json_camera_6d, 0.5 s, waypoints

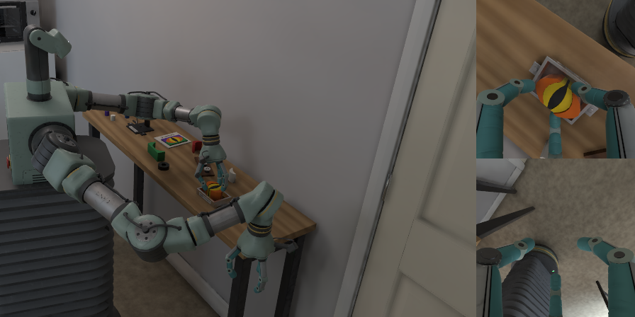R 32 305 1342, -13 87 48, -59 32 -74, 70, tips 0 -43 147, 38 22 147, -37 22 147. L -80 94 1814, 7 97 23, -98 12 -17, 57, tips 0 34 147, 36 -21 147, -29 -18 147. Base. Camera 971, 11 -88 -46
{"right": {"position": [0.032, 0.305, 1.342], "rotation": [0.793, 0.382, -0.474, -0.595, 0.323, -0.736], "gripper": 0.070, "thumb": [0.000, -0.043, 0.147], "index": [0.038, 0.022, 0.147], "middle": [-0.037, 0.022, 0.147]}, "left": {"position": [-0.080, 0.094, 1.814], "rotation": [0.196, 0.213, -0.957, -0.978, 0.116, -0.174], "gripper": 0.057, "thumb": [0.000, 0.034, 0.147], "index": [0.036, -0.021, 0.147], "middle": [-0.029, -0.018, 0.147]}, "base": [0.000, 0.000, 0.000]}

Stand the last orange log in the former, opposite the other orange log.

{"right": {"position": [0.032, 0.306, 1.342], "rotation": [0.793, 0.381, -0.475, -0.596, 0.323, -0.736], "gripper": 0.070, "thumb": [0.000, -0.043, 0.147], "index": [0.037, 0.021, 0.147], "middle": [-0.038, 0.022, 0.147]}, "left": {"position": [-0.081, 0.098, 1.816], "rotation": [0.197, 0.218, -0.956, -0.978, 0.113, -0.176], "gripper": 0.055, "thumb": [0.000, 0.033, 0.147], "index": [0.036, -0.021, 0.147], "middle": [-0.029, -0.017, 0.147]}, "base": [0.000, 0.000, 0.000]}
